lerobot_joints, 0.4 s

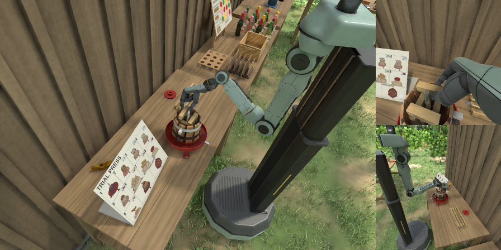R joints 34 -5 125 32 -83 7, 517 -99 249, 23 48 -85, 92 -40 3, 7, tips 20 37 148, 21 72 150, 8 54 76, -13 51 68. Torso joints 785. Base. Camera 518 817 1158, -2 -66 -75, -99 -7 8
{"j1.pos": 33.6, "j2.pos": -4.7, "j3.pos": 125.0, "j4.pos": 32.2, "j5.pos": -82.6, "j6.pos": 7.2, "grip.pos": 6, "thumb_x.pos": 19.6, "thumb_y.pos": 36.7, "thumb_z.pos": 148.5, "index_x.pos": 21.1, "index_y.pos": 72.2, "index_z.pos": 150.5, "middle_x.pos": 8.0, "middle_y.pos": 54.0, "middle_z.pos": 76.2, "ring_x.pos": -13.4, "ring_y.pos": 51.1, "ring_z.pos": 67.7, "t1.pos": 784.5, "forward.pos": 0.0, "left.pos": 0.0, "turn_left.pos": 0.0}

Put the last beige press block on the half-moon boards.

{"j1.pos": 34.1, "j2.pos": -5.2, "j3.pos": 121.6, "j4.pos": 33.0, "j5.pos": -80.6, "j6.pos": 6.9, "grip.pos": 0, "thumb_x.pos": 21.8, "thumb_y.pos": 50.5, "thumb_z.pos": 144.5, "index_x.pos": 23.2, "index_y.pos": 58.1, "index_z.pos": 146.1, "middle_x.pos": 8.0, "middle_y.pos": 54.0, "middle_z.pos": 76.1, "ring_x.pos": -13.4, "ring_y.pos": 51.2, "ring_z.pos": 67.6, "t1.pos": 784.5, "forward.pos": 0.0, "left.pos": 0.0, "turn_left.pos": 0.0}
